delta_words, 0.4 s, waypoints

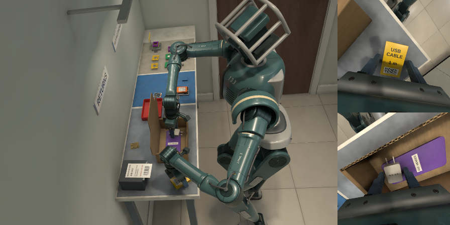R -140 1254 1130, -3 100 1, -27 0 -96, 53. L -113 1266 848, 15 98 9, 52 0 -86, 73. Base. Camera 1285, -9 70 71, 99 13 0

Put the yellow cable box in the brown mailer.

R right 0 L close 6 B500500500
